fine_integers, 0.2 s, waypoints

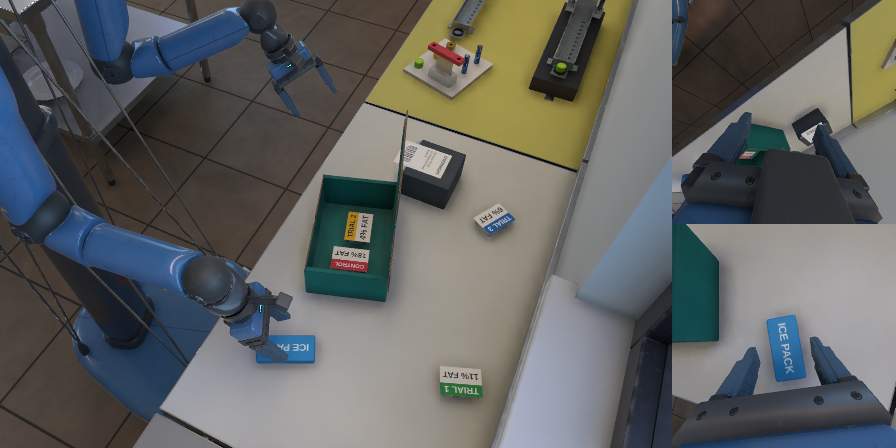R 450 -276 910, 44 5 -90, 12 -99 0, 71. L 432 269 1001, 49 -9 -87, 79 47 40, 89. Base. Camera 613 -728 1900, -8 59 -81, 99 13 0
45000,-27564,91029,-30286,-1907,-7051,7085,43184,26885,100086,13843,22492,2517,8874,0,0,0

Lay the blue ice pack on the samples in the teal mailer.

45407,-27513,88804,-30286,-1930,-7042,6485,43215,26881,100074,13844,22494,2516,8874,-4,12,0
